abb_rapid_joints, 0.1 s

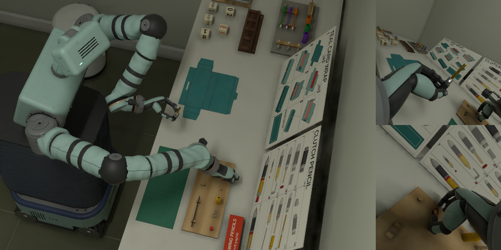R joints 122 50 -110 74 -109 48 -130, 739 -140 10, 0 9 -100, 100 -1 0, 15, tips 14 20 90, 14 59 92, 6 37 62. L joints 142 26 -111 129 104 -140 -78, 518 3 119, 87 -41 -26, -43 -90 0, 10, tips 12 -27 105, 18 -50 105, 3 -50 105. Torso joints 92. Base. Camera 791 -1051 1777, -11 52 -84, 97 24 2
T_ROB_R: MoveAbsJ [121.5,50.0,-109.9,74.4,-108.9,48.3,-129.9], vmax, fine, tool0;
T_ROB_R: g_MoveTo 15.2;
T_ROB_R: Set_thumb [13.9,20.1,90.3];
T_ROB_R: Set_index [14.5,58.8,91.7];
T_ROB_R: Set_middle [5.7,36.9,61.7];
T_ROB_L: MoveAbsJ [142.4,26.0,-111.3,129.3,104.4,-140.3,-77.6], vmax, fine, tool0;
T_ROB_L: g_MoveTo 10.0;
T_ROB_L: Set_thumb [12.2,-27.3,104.8];
T_ROB_L: Set_index [18.2,-49.9,104.9];
T_ROB_L: Set_middle [2.9,-49.8,105.3];
Set_torso [92.3];
Set_base [0.0,0.0,0.0];

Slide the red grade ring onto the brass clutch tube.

T_ROB_R: MoveAbsJ [120.9,49.3,-110.3,74.3,-109.9,47.8,-128.8], vmax, fine, tool0;
T_ROB_R: Set_thumb [13.9,19.9,90.3];
T_ROB_R: Set_middle [5.7,36.9,61.8];
T_ROB_L: g_MoveTo 0.0;
T_ROB_L: Set_thumb [14.2,-48.3,96.8];
T_ROB_L: Set_index [17.2,-38.1,100.1];
T_ROB_L: Set_middle [3.5,-41.6,101.8];
Set_base [0.0,0.3,0.0];
